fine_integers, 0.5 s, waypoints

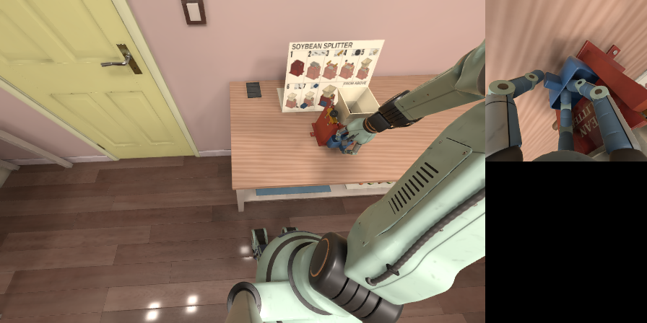R 403 -235 54, 26 1 -97, 97 1 26, 28, tips 0 -47 147, 9 4 147, -8 4 146. Base. Camera 37 207 620, 46 -2 -89, -5 -100 0
40331,-23481,5367,20708,20980,2839,2792,0,-4688,14672,883,443,14659,-797,441,14633,0,0,0

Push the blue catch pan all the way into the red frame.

38448,-23695,8103,20026,20288,3976,2799,0,-4675,14674,889,460,14657,-803,457,14632,-1,5,3
